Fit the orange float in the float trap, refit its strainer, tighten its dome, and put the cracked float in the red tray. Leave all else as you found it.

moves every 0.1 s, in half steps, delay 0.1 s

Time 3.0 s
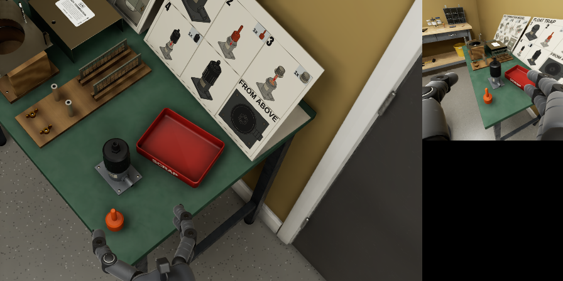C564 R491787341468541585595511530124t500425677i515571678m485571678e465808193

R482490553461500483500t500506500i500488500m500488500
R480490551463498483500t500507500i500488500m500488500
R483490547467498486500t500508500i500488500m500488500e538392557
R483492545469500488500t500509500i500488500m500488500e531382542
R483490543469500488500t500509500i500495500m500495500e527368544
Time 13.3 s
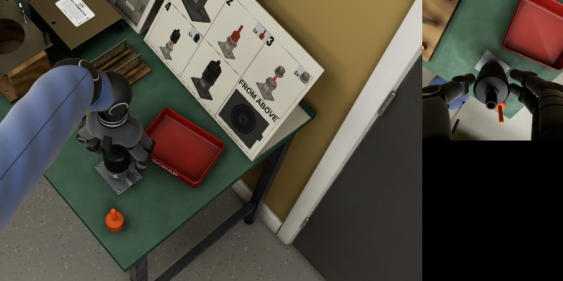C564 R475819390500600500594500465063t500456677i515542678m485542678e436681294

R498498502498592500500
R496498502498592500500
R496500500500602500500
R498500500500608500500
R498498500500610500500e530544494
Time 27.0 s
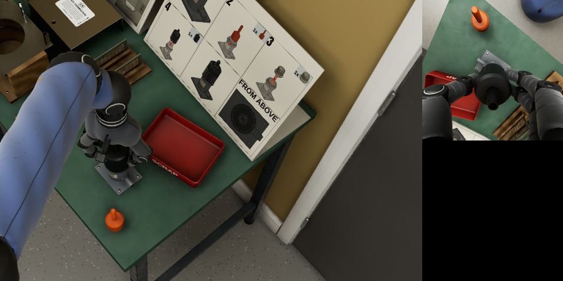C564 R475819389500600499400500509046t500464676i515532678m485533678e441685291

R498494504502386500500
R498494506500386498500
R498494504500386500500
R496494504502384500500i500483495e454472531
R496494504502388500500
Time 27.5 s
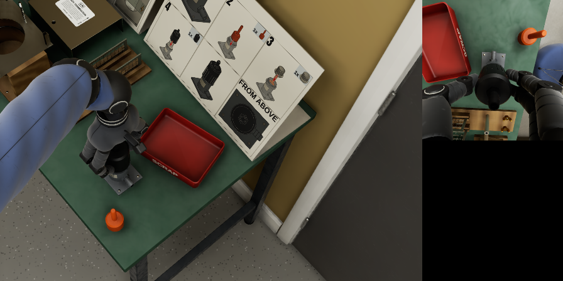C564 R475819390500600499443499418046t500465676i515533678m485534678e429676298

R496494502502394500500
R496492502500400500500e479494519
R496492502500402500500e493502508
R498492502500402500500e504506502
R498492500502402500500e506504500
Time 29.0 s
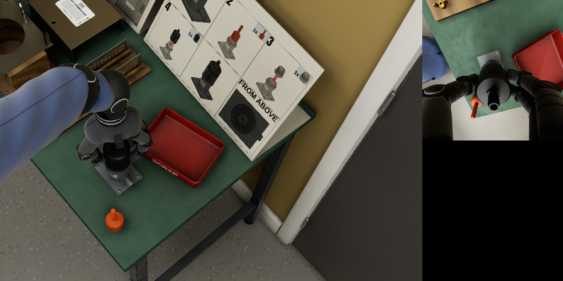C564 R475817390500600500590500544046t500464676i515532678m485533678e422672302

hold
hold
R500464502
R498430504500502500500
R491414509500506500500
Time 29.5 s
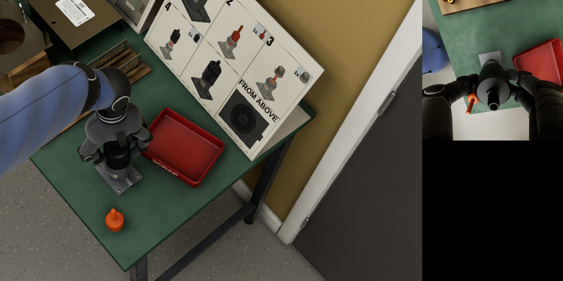C564 R475811390500600500589500546046t500465676i515533678m485534678e420669300

R482424521500510500500
R469454548498520500500
R455490571498528500500
R452530577500528500500
R459556565500524500500e529562544
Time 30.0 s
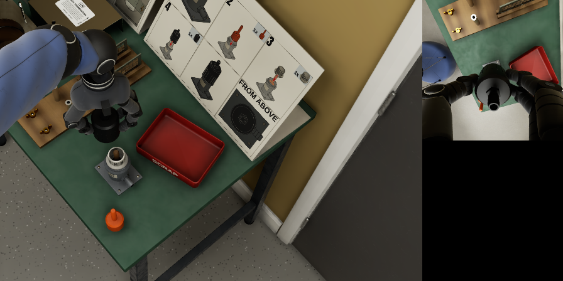C564 R467803403500600500596500529046t500465676i515533678m485534678e416669306

R469576544500520500500e546574535
R478588530500514500500e544574531
R485594517502508498500e548578524
R489588511502504498500e543572519
R496572502e529556516
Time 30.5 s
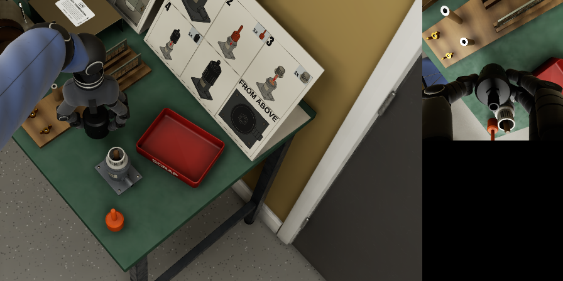C564 R462826411500600500598500517046t500465676i515533678m485534678e427688313

R498550500e517540515
R496534500e518532507
R498524500e518530505
R498510500e514522503
R498502498
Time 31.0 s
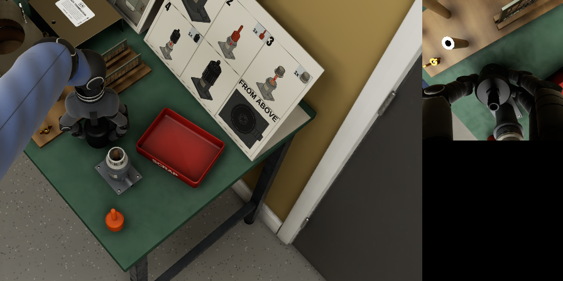C564 R462836411500600500598500518046t500465676i515532678m485533678e430694315

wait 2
Rt500518495i500487497m500486497
Rt500506499i500495499m500495499
R500496500t500499500i500501500m500501500
R500494500t500498500i500502500m500502500
R500482500t500497500i500503500m500503500
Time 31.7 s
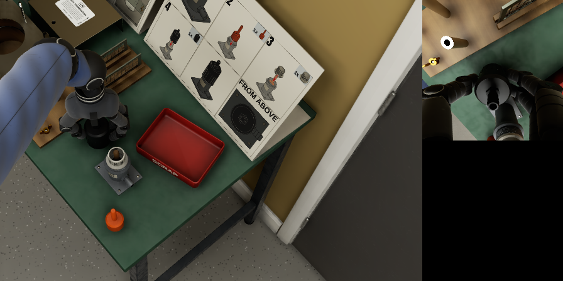C564 R462835411500600500598500518050t500462677i515534678m485535678e431694314

R498464500t500497500i500504500m500504500
R498442500t500494500i500508500m500507500
R498428498
R501416492504504496500t500497500i500504500
R501416486509510493500
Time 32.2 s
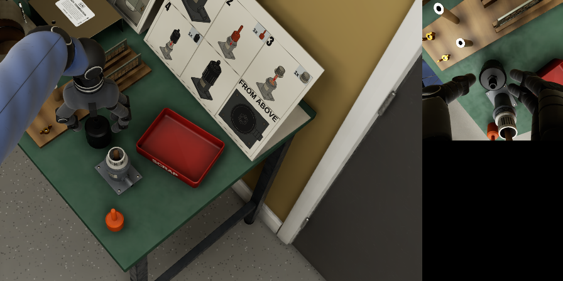C564 R462821411501600501599498516064t500456677i515542678m485542678e427685310

R506434474517516487500
R508460469523520484500
R509478465525522482500
R506486466527522482500
R504492466529520484500
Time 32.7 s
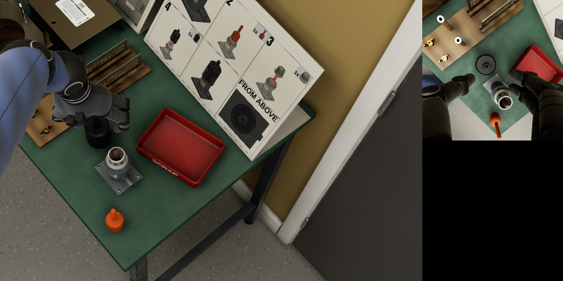C564 R465810403518596520598483497064t500456677i515542678m485543678e433674290

R504496466529520484500
R507498464529520486500
R506498466531520486500
R508498469531518488500
R506500468531518488500
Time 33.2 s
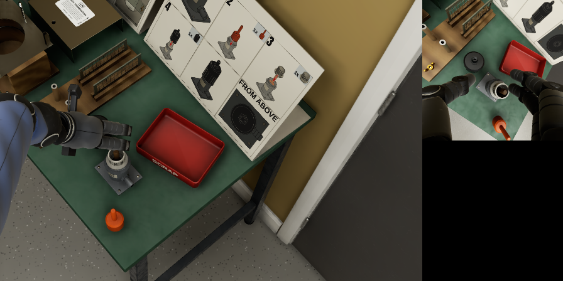C564 R468810395535585540593475473064t500456677i515542678m485543678e440672272

R508502469533518488500
R508504471533516488500
R514516477533516490500e555552456
R517530485531514492500e571582457
R518542499520508495500e557578482
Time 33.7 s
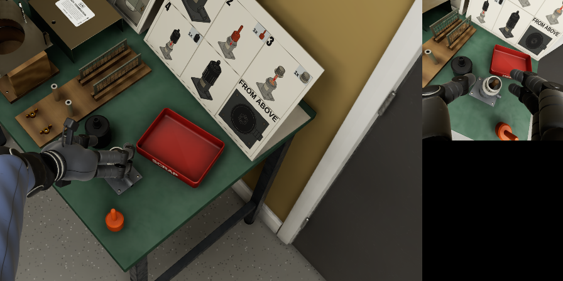C564 R472812388549567556585478452064t500456677i515542678m485543678e452681260

R513542511e534556504
R505524512e517532509
R500508506500500498500e510516503
R498498500
hold
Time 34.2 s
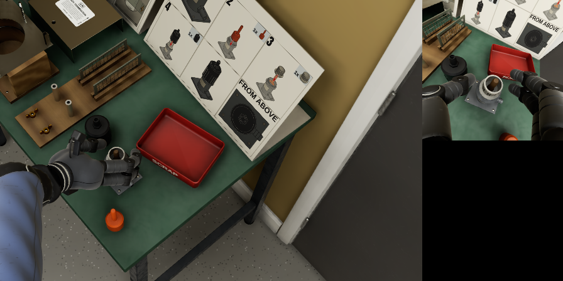C564 R474818390550564558584479451064t500456677i515542678m485543678e456688261

hold
hold
Rt500508500i500492500m500492500
Rt500512500i500488500m500488500
Rt500512500i500488500m500488500
Rt500512500i500488500m500488500
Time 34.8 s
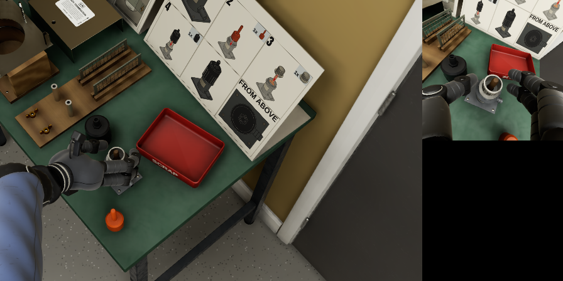C564 R474819390550564558584479451051t500462677i515536678m485537678e456688261

Rt500502500i500499500m500499500
Rt500505499i500497499m500496499
Rt500501500i500499500m500499500
Rt500504499i500497499m500497499
Rt500506498i500496499m500496499
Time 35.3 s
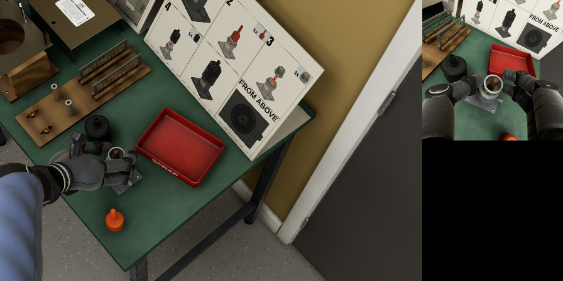C564 R474819390550564558584479451032t500473676i515527677m485527678e456688261

Rm500496499
R496484502t500504499m500496499
R496462502i500498500m500495499
R498442502
R498434502
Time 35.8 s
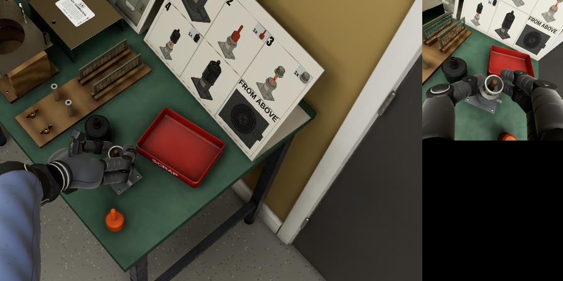C564 R474815390550564558584479451028t500475676i515523677m485527678e455686260

R488436501
R470444502498496500500e477464486
R444460504500494500500e478468496
R419482504500490500500e481478509
R412514504500490500500
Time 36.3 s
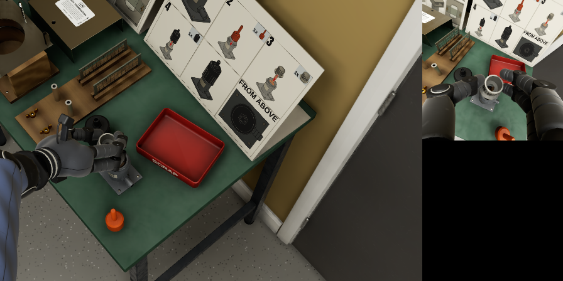C564 R468801390549564559585479453027t500475676i515522677m485527678e449676256

R419544504500492500500
R438570504500492500500
R454586503e525554546
R470592502500496500500e527562546
R478592502e529568542
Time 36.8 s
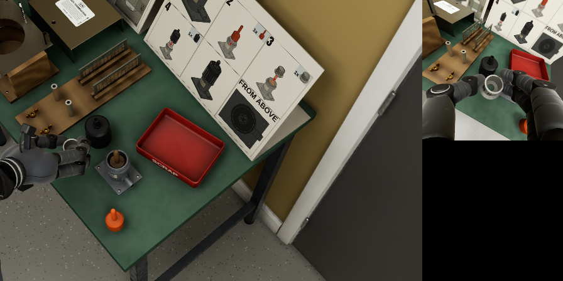C564 R449816391544564563589479459027t500475676i515522677m485527678e451684269

R488580499e530566530
R494562500e525554520
R496542500
R496528500
R498514502
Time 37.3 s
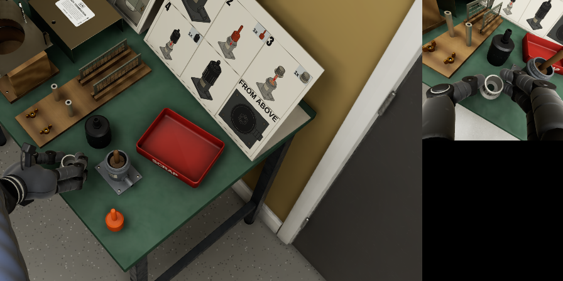C564 R447833391544564563589479460027t500475676i515522677m485527678e456695275

R498506502
hold
hold
Rm500496499
R498496500t500501500m500499500
Rt500499500i500501500m500501500
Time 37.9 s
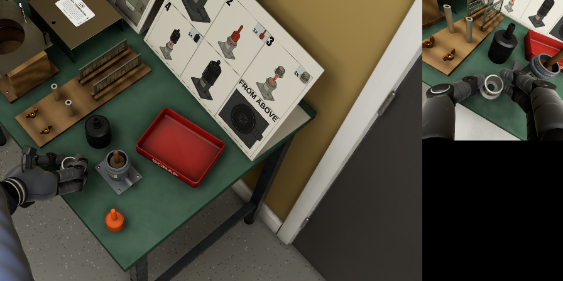C564 R447836391544564563589479460027t500475676i515522677m485527678e456697275

R498492502t500498500i500502500m500502500
R498478502t500496500i500504500m500503500
R500456502t500496500i500505500m500504500
R506432498498498498500t500496500i500506500m500503500
R518416495496498496500t500496500i500505501e479438458
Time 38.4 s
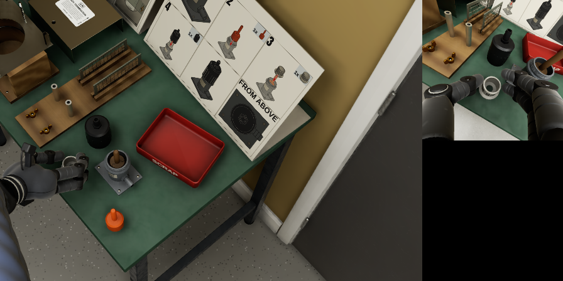C564 R448831391544564563589479460035t500471676i515526677m485530678e455694273

R539418493495498492500i500504501e477440456
R559428490493498487500e485454453
R571438487491498485500e491466451
R573444485491496485500e491470457
R561464488493498487500
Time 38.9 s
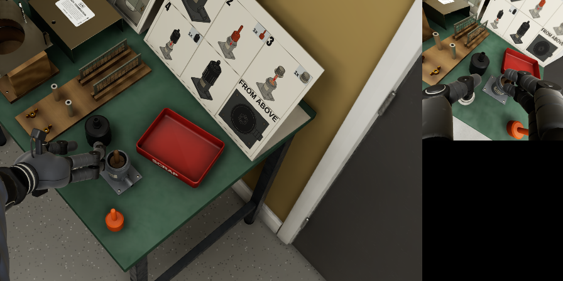C564 R462810388548563561588468464042t500467676i515531678m485532678e450678260

R543480491495498492500
R522494498
R506496498498500498500
R498498500
hold
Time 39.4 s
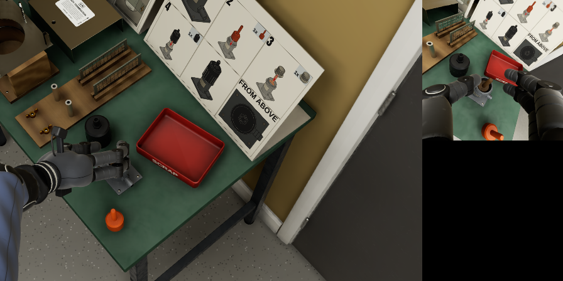C564 R470807386551563559586462466042t500467676i515531678m485532678e449677257

R498502504t500503500i500497500m500496500
R505520510t500511500i500489500m500488500
R513540519
R515542521t500501500i500499500m500499500
R509532517t500504499i500496499m500496499
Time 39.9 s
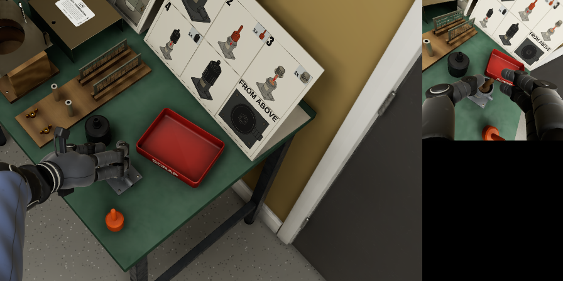C564 R473813388551563559586462466023t500476676i515522678m485522678e452682261

R501514508t500500501i500500501m500499500
Rt500504500i500497500m500496500
Rt500504499i500496499m500496499
Rt500501500i500499500m500499500
Rt500502501i500498501m500498501
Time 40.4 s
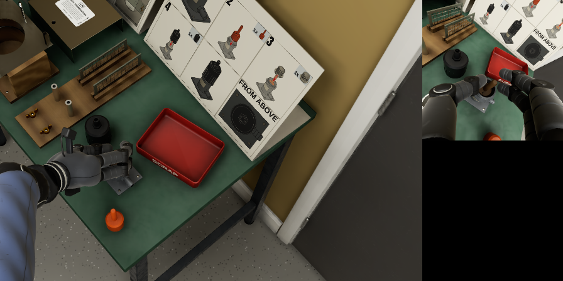C564 R473816390551563559586462466018t500479676i515520677m485519677e453684262

Rt500503501i500497501m500497501
Rt500504500i500495500m500496500
Rt500505500i500494500m500494500
Rt500505500i500494500m500495500
Rt500504500i500495500m500495500
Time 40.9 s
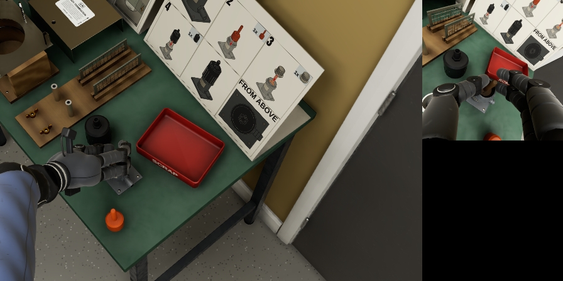C564 R474816390551563559586462466010t500483676i515516678m485515678e453684262

Rt500501500i500494500m500499500
Rt500499500i500494500
Rt500503499i500498499m500496499
Rt500506498i500499498m500494498
R498494502m500495498
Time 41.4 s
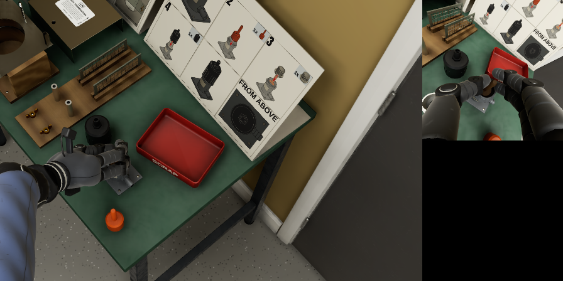C564 R474816390551563559586462466003t500485677i515508678m485513679e453684262

R498474502t500506498i500499499m500494498e492486493
R498452502e485472485
R496436500e481464479
R498434498e482466475
R511442485498502498500e484470471
